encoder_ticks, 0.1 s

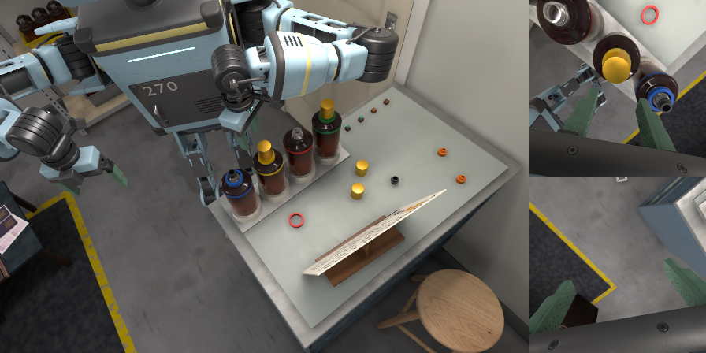R joints 124 47 -99 117 -72 90 -110, 379 -197 286, 0 0 -100, 0 100 0, 110. L joints 105 46 -74 130 105 -103 -39, 315 179 283, 0 0 -100, 82 -57 0, 47. Torso joints 506. Base. Camera 823 237 910, -53 -5 -85, 13 98 -14
3456,2581,924,3385,1229,3075,791,110,3237,2576,1211,3529,3241,876,1602,47,506,0,0,2048

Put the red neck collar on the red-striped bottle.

3455,2574,924,3381,1230,3075,794,110,3236,2583,1212,3528,3240,876,1595,47,506,-8,-21,2048
